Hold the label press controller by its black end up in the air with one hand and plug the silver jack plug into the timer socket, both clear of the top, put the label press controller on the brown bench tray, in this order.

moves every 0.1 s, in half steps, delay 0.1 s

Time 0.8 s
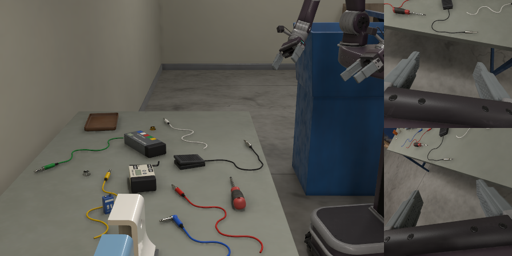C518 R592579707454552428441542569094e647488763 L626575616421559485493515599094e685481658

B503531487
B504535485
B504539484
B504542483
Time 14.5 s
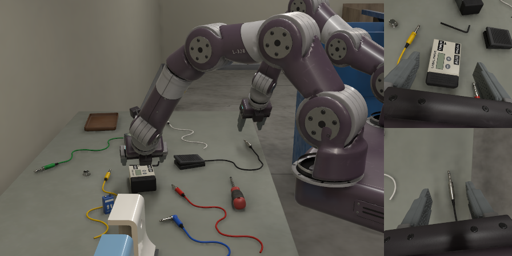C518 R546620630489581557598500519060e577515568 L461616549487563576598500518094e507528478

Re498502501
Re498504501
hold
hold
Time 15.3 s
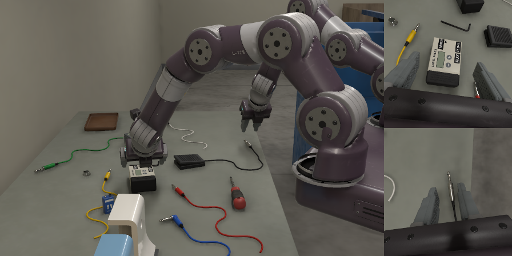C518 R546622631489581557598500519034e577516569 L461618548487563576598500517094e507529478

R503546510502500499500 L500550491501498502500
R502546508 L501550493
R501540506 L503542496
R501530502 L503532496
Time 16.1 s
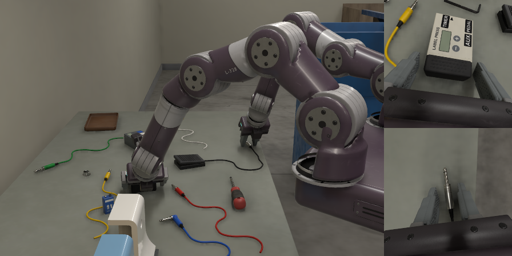C518 R546636634489581558598500519034e574529574 L461634547486563576598500518094e504542479

R502498499
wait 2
R503496496
L500498500
R504496498
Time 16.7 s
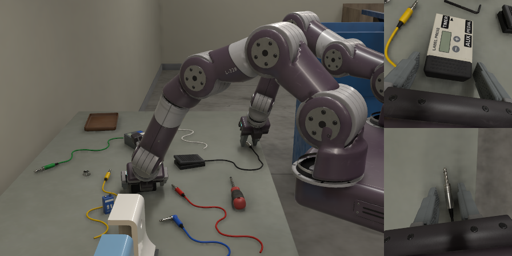C518 R546636634489581558598500519034e574529574 L461634547486563576598500518094e504542479

R504498498
hold
hold
R501498497500500500466 L502498499500500500460
L502498499500500500460
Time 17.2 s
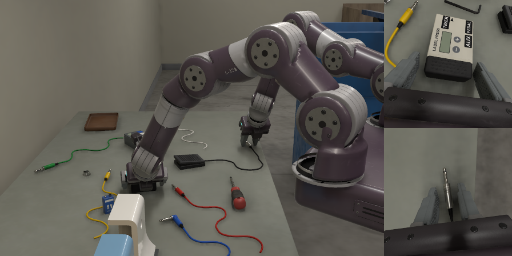C518 R546636634489581558598500519034e574529574 L461634547486563576598500518094e504542479

L502498499500500500460
L501498497500500500460
L501498497500500500490
L502498499500500500490
L502498499500500500490
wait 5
R502498499
hold
hold
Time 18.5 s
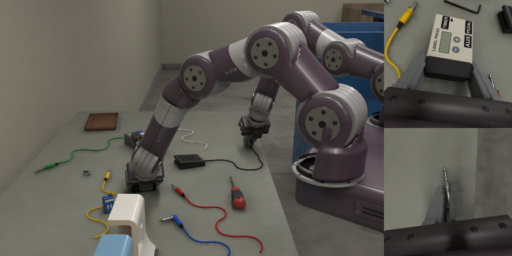C518 R546636634489581558598500519011e574529574 L461634547486563576598500518069e504542479

hold
Re501502502
Re501502502
Re501502502
Re501502502
Re501502502
Re500502500
Re500502500
Re501502502
R500498500e501502502
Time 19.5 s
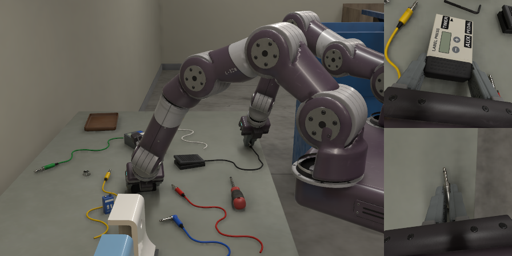C518 R546636634489581558598500519011e574529574 L461634547486563576598500518069e504542479

R500498500501498502500e548554439
Re499502503
Re555564429
Re555568429
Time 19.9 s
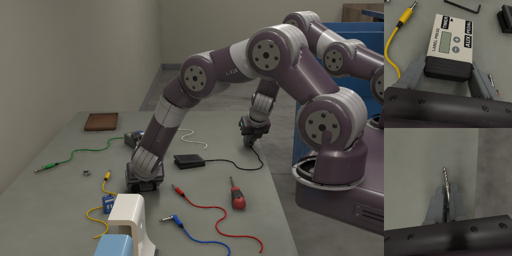C518 R546635634488580558598500520011e575529574 L461633547486563576598500518069e504542479

Re556570426
R502488499e501494497 L501494497
R502466499e505476493 L501482497
R499440494500496500500e510454484 L502466499
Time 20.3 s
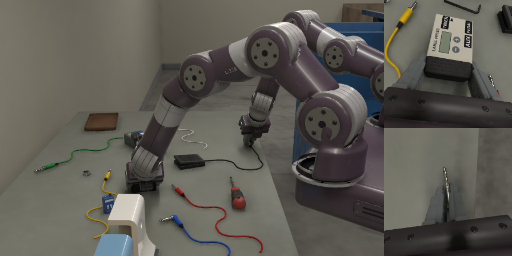C518 R546634634488580558598500520011e574528574 L461633547486563576598500518069e504542479

R494420485501488502500e518436477 L504454498
R489416474503476501500e522432473 L504446495
R481432463503462501500e521442476 L508440494501504502500
R475454456502454504500e520458483 L518438491501506502500
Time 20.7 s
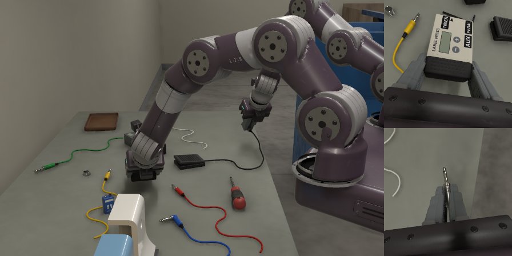C518 R543618630480579558594500533011e578515569 L462623547486563576598500518069e506534478

R473472453502452504500 L528442485499510503500
R474482450502450504500 L539450480497514504500
R474486450501448506500 L547458473497516504500
R477486451499444512500 L552466471497520504500
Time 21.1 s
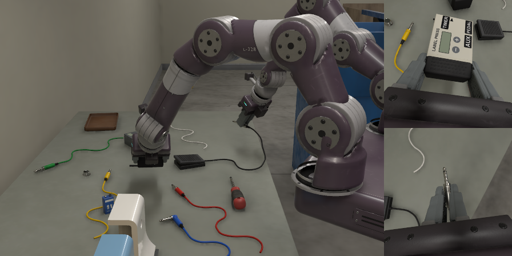C518 R537613620465579551579496561012e582509563 L468612543490564576599504510069e511524474

R479490450497438520500 L556476469497522504500
R480492452493434526500 L558480468496522505500
R481494451490428532500 L559480467496520505500
R484494452486424539500e544508545 L559482467497520506500e533478476
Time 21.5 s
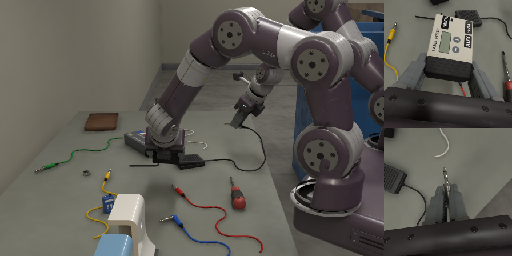C518 R532611610462582543558486580012e584510554 L480608536499566575600508495069e520520467

R463476442489414548500e529490560 L562482468497522506500e516464487
R436458450503410557500e512486562 L559482467496522505500e505456493
R432464461514416553500e497500555 L559490465496522505500e508462494
R451476462516432535500e489504544 L553490468497520504500e508464494
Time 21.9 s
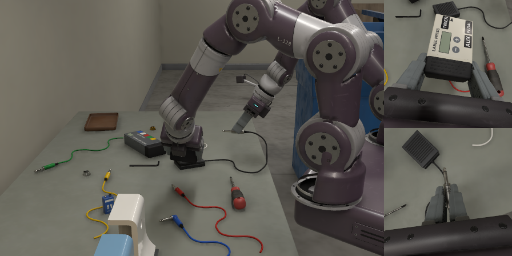C518 R529611598441580510519501598012e588508559 L493604529507569572597512480069e526512463

R475490452506446512500e483500529 L548488471497516504500e506468495
R481494447502450504500e480498522 L541490474497514504500e504470498
R483494446502450504500e476500519 L535492480497512504500e499476503
R484494447502452504500e480506510 L524494485498508501500e500486500
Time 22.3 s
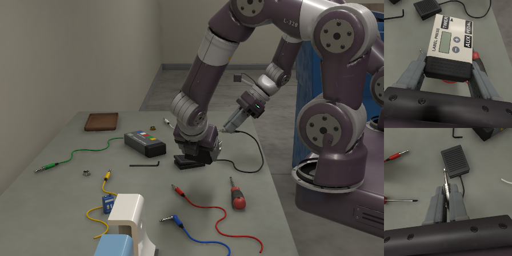C518 R523609587434574487477496597012e584508566 L502602523513571569594514468069e528505462

R484494447502452504500e482512500 L512496492500504500500
R484492447502450504500e482514496
R487490448504450503500e479514495
R488492450504452503500e477514494
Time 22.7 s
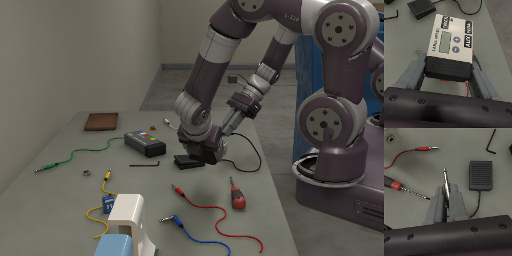C518 R519608576441573465443493582012e580509566 L505602522515571569593514465069e528503462

R488492450502452504500e474518493
R486492451502452504500e471520492
R487494453502452504500e471520488
R489494456502456504500e474520489
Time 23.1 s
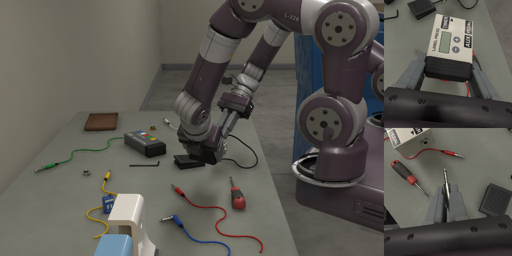C518 R516606566456573448418490556012e575512564 L505602522515571569593514465069e528503462

R492494463502464504500e477516490
R496494475501476502500e482512491
R498496488500488500500e541594449
Re546592454
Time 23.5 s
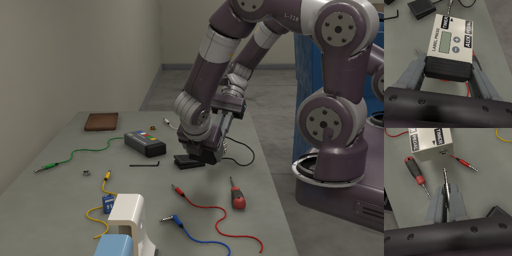C518 R514606559468573440407488535012e570515562 L504602522515571569593514465069e528503462

Re550584454
Re550582454
Re549582452
Re549582452
Re549582452
hold
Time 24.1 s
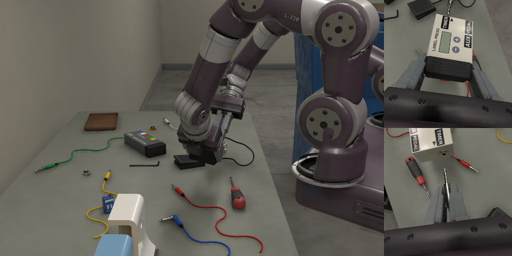C518 R514606559468573439407489535012e570516562 L504602522515571569593514465069e528503462

hold
R496494488
R492494480503500501500
R493494477
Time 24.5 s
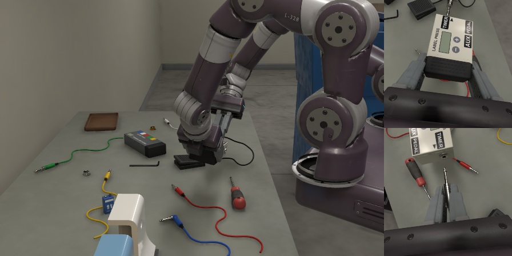C518 R513605558468573440407488535012e570515561 L505602522515571569593514465069e528503462

R493494477
R495494482
R498496488
R498496488
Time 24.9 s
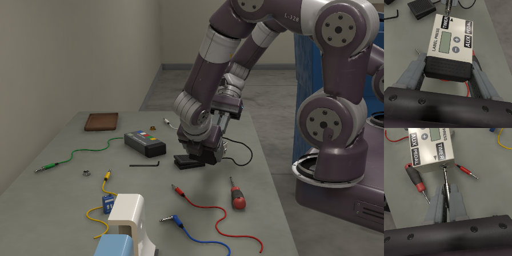C518 R511604554468574441407488535012e569513558 L504602522515571569593514465069e528503462

R498496488
R496496484
R494496480
R495496478
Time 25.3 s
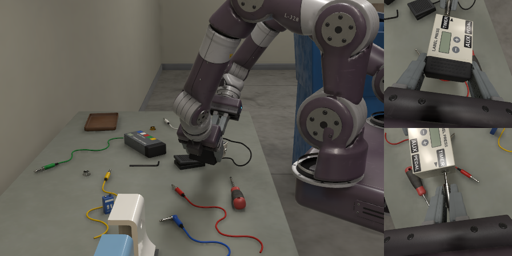C518 R510604551468574441407487535012e568513557 L504602522515571569593514465069e528503462

R494494476
R494496476
R493496474497498499500
R494494471
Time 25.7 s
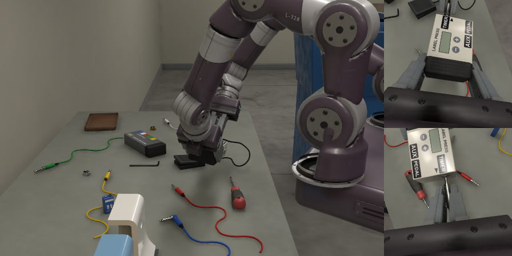C518 R509604548468575442407487535012e567511554 L504602521514571568593514466069e528502461

R495494473
R496496479
R497496481
hold
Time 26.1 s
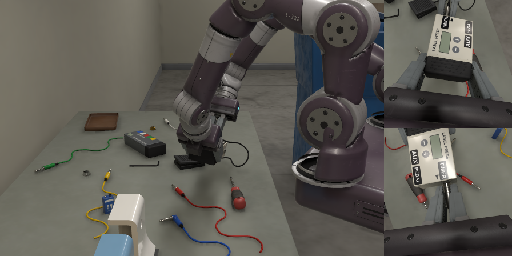C518 R508603545469575442407488534012e566511553 L504601521514572568593514466069e528502461

hold
R503498494
R505500502
R506500508
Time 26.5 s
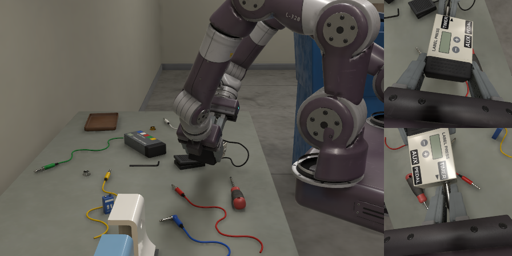C518 R508604545469575442407488534012e566511553 L504601521514572568593514466069e528502461

R507498510
R505498506
hold
R504498503
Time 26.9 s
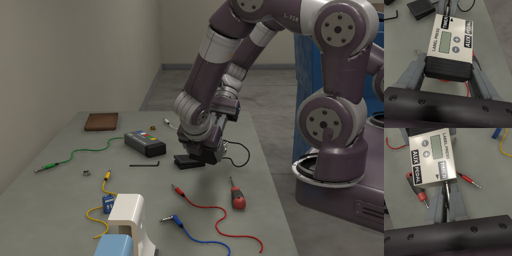C518 R509604547469574440407488534012e567512554 L505602522515571569593514465069e528503462

hold
R504498503500500500524
R503498501
R501496497
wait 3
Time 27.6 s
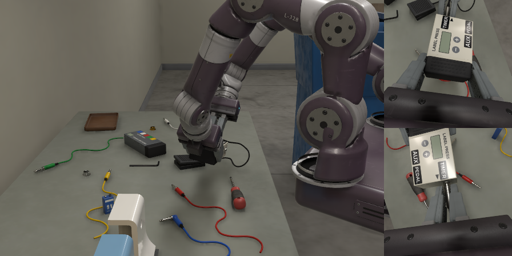C518 R509604547469574440407488534012e567512554 L505602522515571569593514465069e528503462

hold
hold
hold
R508478512500502500540
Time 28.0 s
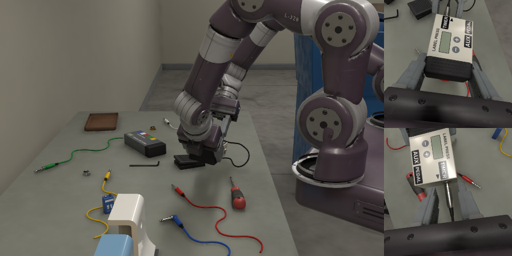C518 R509604547469574440407488534036e567512554 L504602522515571568593514465069e528503462

R511458526500504500540
R508450546496514502528
R500454561494524501500
R493468564494532501500
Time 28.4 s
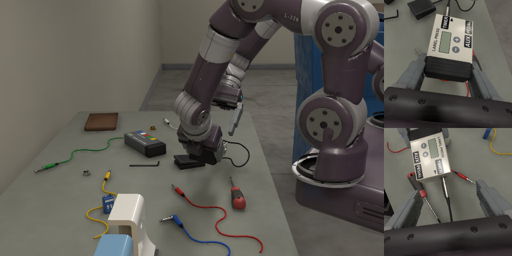C518 R510595554464572442410488542094e571508555 L504602522515571569593514465069e528503462

R486486561492534502500
R482498557492536502500
R481508555492536502500
R481520555494536501500
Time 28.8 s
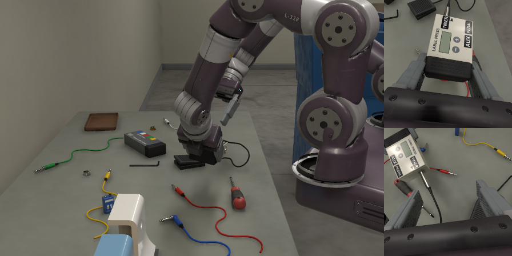C518 R506593568449569449424491564094e574509560 L504602522515571569593514465069e528503462

R481530555494538501500
R482542557492538502500
R484552556492536502500
R484560556494536501500
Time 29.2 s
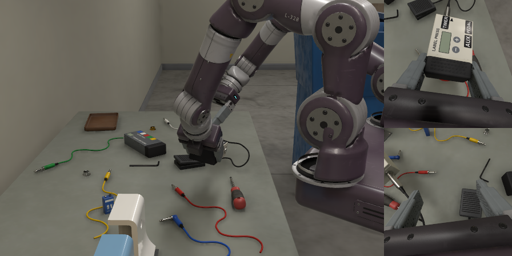C518 R503599579437566458441495581094e574515566 L504602522515571569593514465069e528503462

R485562550496534500500
R490552541496528502500
R492538529496522502500
R497520515
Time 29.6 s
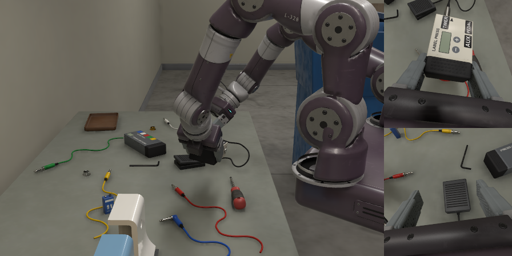C518 R499613590428563472463500593094e573525571 L504602522515571568593514465069e528503462

hold
hold
hold
hold
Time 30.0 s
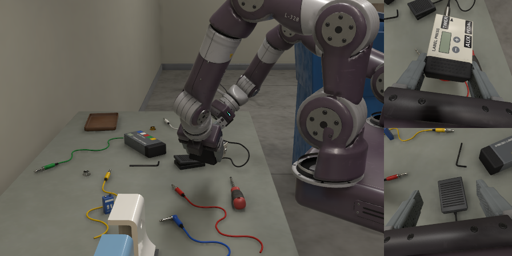C518 R499614592427563474466500594094e573527572 L505602522515571569593514465069e528503462

hold
R501498497
hold
R501498497
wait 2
R488512495
R475528490
R469542489500498500500
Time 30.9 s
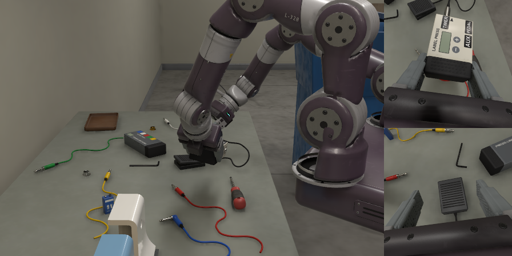C518 R497615591427563474466500594094e572529572 L505602522515571568593514465069e528503462

R468552490
R478556491
R491554496
R499544498
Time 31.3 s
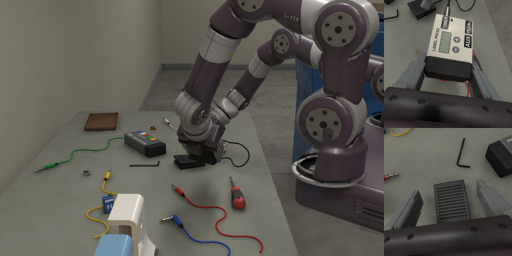C518 R491626589428563472465500594094e567540572 L504602522515571568593514465069e528503462

R501530497
R502514499
hold
R502500499
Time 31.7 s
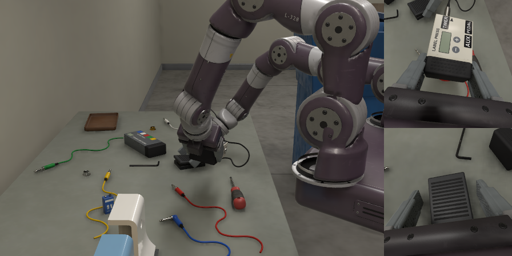C518 R490634589427563473465500594094e566546572 L505602522515571568593514465069e528503462

hold
R501498497500500500460
R501498497500500500460
R502498499500500500460
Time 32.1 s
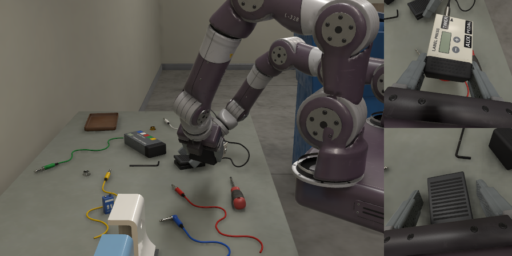C518 R490634589427563473465500594082e566547572 L504602522515571568593514465069e528503462

R502498499500500500490
R502498499500500500490
R502498499500500500490
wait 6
R503498501
hold
hold
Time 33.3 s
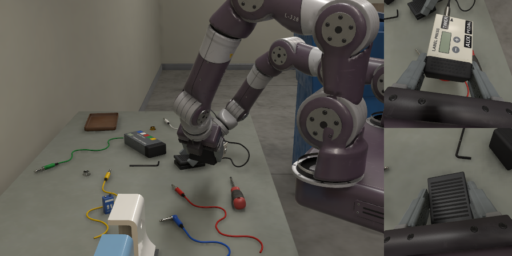C518 R490634589427563473465500594065e566547572 L504602522515571569593514465069e528503462

hold
R502478499 L478494509504496498500
R502454499 L450490521504490495500
R501430497 L428486530504484495500
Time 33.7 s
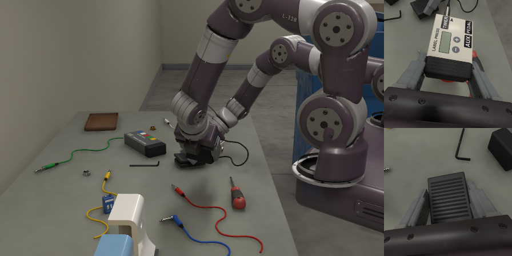C518 R491631590427563473465500594065e566545572 L501601524514571569594513467069e527503462

R500416496 L413484536504482495500
R499406494 L406482540506480495500
R494406489500498500500 L404482541506478495500
R484412474500496500500 L404482541506478495500
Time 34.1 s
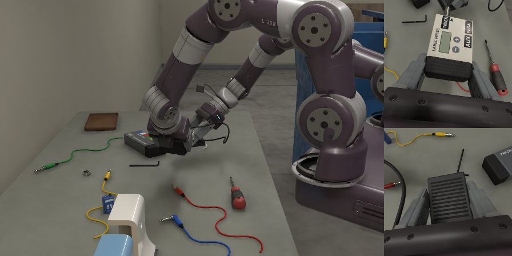C518 R490614589427563473466500594065e568531570 L482599532508568573598509480069e518507466

R473420457500494500500 L401482540506478495500
R461438441500494500500 L401482540506478495500
R453454432500492500500 L401482540506478495500
R454466429500492500500 L403482539506480495500
